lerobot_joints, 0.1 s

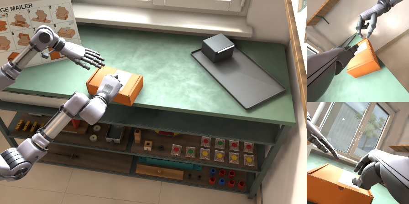R joints 35 -8 80 37 -46 -27, 740 -77 918, 51 48 -71, 71 23 67, 16, tips 15 31 124, 22 63 125, 5 62 126, -11 40 66, -27 37 59. L joints 49 -7 68 26 -81 -39, 706 109 891, 12 -12 -98, -66 73 -17, 28, tips 56 -104 74, 30 -143 97, 5 -150 106, -20 -145 97, -44 -122 85. Torso joints 357. Base. Camera 302 -908 1866, 41 51 -76, 77 -64 -2
{"right_j1.pos": 35.5, "right_j2.pos": -8.0, "right_j3.pos": 79.6, "right_j4.pos": 37.3, "right_j5.pos": -45.7, "right_j6.pos": -27.1, "right_grip.pos": 17, "right_thumb_x.pos": 14.9, "right_thumb_y.pos": 31.4, "right_thumb_z.pos": 124.1, "right_index_x.pos": 21.8, "right_index_y.pos": 62.6, "right_index_z.pos": 125.2, "right_middle_x.pos": 5.0, "right_middle_y.pos": 62.2, "right_middle_z.pos": 125.5, "right_ring_x.pos": -11.3, "right_ring_y.pos": 39.7, "right_ring_z.pos": 65.7, "right_little_x.pos": -27.0, "right_little_y.pos": 37.4, "right_little_z.pos": 59.5, "left_j1.pos": 49.3, "left_j2.pos": -6.6, "left_j3.pos": 67.8, "left_j4.pos": 26.4, "left_j5.pos": -81.3, "left_j6.pos": -39.4, "left_grip.pos": 29, "left_thumb_x.pos": 55.9, "left_thumb_y.pos": -103.9, "left_thumb_z.pos": 74.4, "left_index_x.pos": 30.3, "left_index_y.pos": -143.1, "left_index_z.pos": 96.5, "left_middle_x.pos": 5.0, "left_middle_y.pos": -149.6, "left_middle_z.pos": 105.8, "left_ring_x.pos": -20.1, "left_ring_y.pos": -145.0, "left_ring_z.pos": 97.0, "left_little_x.pos": -44.3, "left_little_y.pos": -122.2, "left_little_z.pos": 85.4, "t1.pos": 357.1, "forward.pos": 0.0, "left.pos": 0.0, "turn_left.pos": 0.0}

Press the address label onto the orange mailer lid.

{"right_j1.pos": 37.4, "right_j2.pos": -8.9, "right_j3.pos": 78.5, "right_j4.pos": 32.3, "right_j5.pos": -47.8, "right_j6.pos": -23.2, "right_grip.pos": 17, "right_thumb_x.pos": 15.0, "right_thumb_y.pos": 31.1, "right_thumb_z.pos": 124.2, "right_index_x.pos": 21.6, "right_index_y.pos": 62.7, "right_index_z.pos": 125.1, "right_middle_x.pos": 5.0, "right_middle_y.pos": 61.7, "right_middle_z.pos": 125.3, "right_ring_x.pos": -11.5, "right_ring_y.pos": 40.4, "right_ring_z.pos": 65.4, "right_little_x.pos": -27.0, "right_little_y.pos": 37.4, "right_little_z.pos": 59.6, "left_j1.pos": 48.0, "left_j2.pos": -2.5, "left_j3.pos": 75.5, "left_j4.pos": 29.9, "left_j5.pos": -87.8, "left_j6.pos": -37.2, "left_grip.pos": 30, "left_thumb_x.pos": 56.4, "left_thumb_y.pos": -103.4, "left_thumb_z.pos": 74.0, "left_index_x.pos": 30.2, "left_index_y.pos": -143.2, "left_index_z.pos": 97.2, "left_middle_x.pos": 5.0, "left_middle_y.pos": -153.2, "left_middle_z.pos": 102.0, "left_ring_x.pos": -20.1, "left_ring_y.pos": -144.1, "left_ring_z.pos": 97.8, "left_little_x.pos": -43.9, "left_little_y.pos": -121.7, "left_little_z.pos": 86.0, "t1.pos": 357.2, "forward.pos": 0.0, "left.pos": 0.0, "turn_left.pos": 0.0}
